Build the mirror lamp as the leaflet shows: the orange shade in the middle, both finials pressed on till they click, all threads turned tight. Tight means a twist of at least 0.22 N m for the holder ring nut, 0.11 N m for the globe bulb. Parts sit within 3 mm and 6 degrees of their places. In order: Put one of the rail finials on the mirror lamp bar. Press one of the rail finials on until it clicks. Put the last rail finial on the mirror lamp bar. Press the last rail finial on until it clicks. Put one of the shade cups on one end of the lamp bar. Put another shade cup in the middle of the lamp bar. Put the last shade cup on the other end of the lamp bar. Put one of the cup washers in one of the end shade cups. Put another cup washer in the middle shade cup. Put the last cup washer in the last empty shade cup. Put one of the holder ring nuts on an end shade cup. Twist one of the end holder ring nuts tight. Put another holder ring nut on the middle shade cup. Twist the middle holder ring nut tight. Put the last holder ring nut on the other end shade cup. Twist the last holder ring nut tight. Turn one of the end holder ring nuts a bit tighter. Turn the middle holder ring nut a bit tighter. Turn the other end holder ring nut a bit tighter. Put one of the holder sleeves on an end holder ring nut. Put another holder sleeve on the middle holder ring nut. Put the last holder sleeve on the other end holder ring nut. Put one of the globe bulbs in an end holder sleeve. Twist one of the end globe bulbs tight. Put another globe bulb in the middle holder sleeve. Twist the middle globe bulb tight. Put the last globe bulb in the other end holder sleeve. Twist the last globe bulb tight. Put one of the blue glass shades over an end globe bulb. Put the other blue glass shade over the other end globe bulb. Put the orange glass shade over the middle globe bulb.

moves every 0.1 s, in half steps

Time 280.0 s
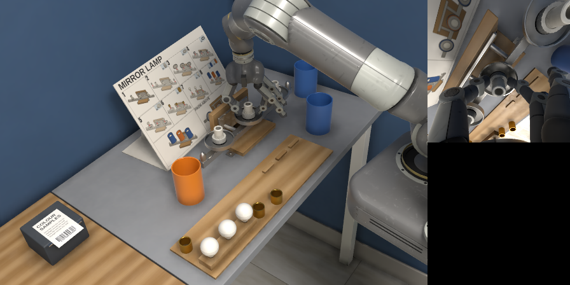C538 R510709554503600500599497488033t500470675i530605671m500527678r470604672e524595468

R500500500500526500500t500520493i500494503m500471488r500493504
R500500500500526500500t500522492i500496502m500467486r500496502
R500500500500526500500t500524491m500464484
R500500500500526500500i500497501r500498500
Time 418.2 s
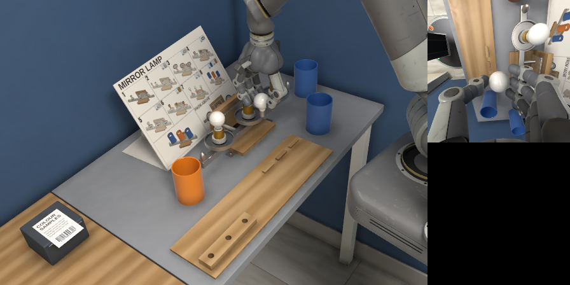C538 R520682529498600501426497567039t500469676i530527678m500531679r470527677e558560451

R521484580503422500500
R521482580501422501500t500505499
R521482580500422500500
R521484582500420500500e499520559
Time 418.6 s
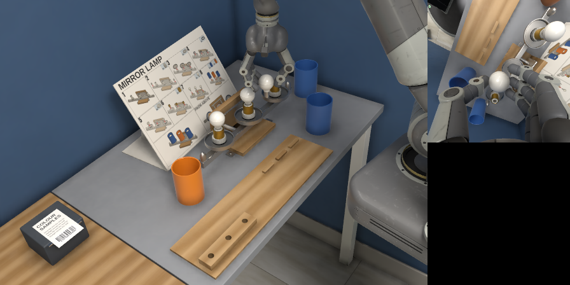C538 R525678547497600500401497513039t500469676i530527678m500531679r470527677e560562465

R521482582500418500500e500522558
R521482582501418501500
R522482584501418501500
R522482584501418499500
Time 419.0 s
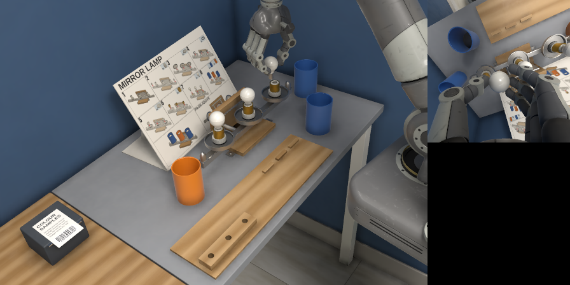C538 R530674566497600498413497451039t500469676i530527678m500531679r470527677e561567479

R521486582501418499500
R520494578501422501500
R516520557501436501500
R509548530501454501500
